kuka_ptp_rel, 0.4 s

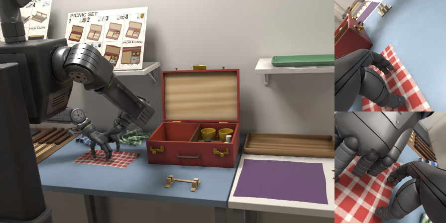R joints 40 19 -58 66 76 -56 -60, 505 -33 827, 0 1 -100, 9 100 1, 53, tips 12 7 104, 20 72 105, 5 72 105, -8 34 56, -18 33 50. L joints 44 23 -79 82 76 -48 -48, 417 -25 828, 0 0 -100, 9 100 0, 53, tips 12 -7 105, 20 -72 105, 5 -72 105, -8 -34 55, -18 -33 50. Torso joints 840. Base. Camera -907 -795 1468, 91 31 -29, 29 -95 -8

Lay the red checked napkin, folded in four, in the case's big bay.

R: PTP_REL {A1 -0.26, A2 -0.88, A3 0.02, A4 -1.92, A5 0.21, A6 0.65, A7 -1.42}
R: GRIP(52.8)
L: PTP_REL {A1 -0.60, A2 -0.48, A3 0.01, A4 -1.58, A5 0.41, A6 0.59, A7 -1.49}
L: GRIP(53.0)
